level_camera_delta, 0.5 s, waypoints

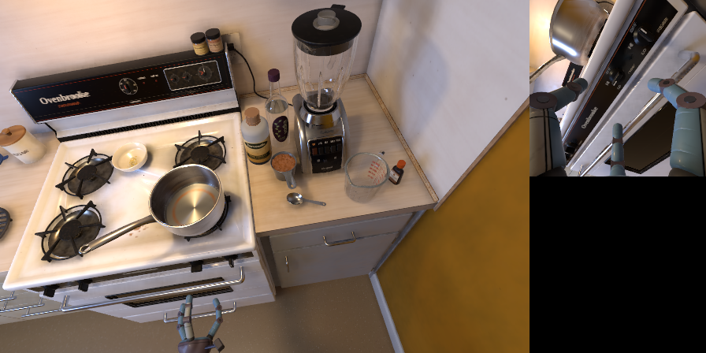R -291 844 147, -13 0 99, 3 100 0, 96, tips 0 -56 147, 48 28 146, -48 28 147. Camera 1685, -9 82 57, 99 11 0

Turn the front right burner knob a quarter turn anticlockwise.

done
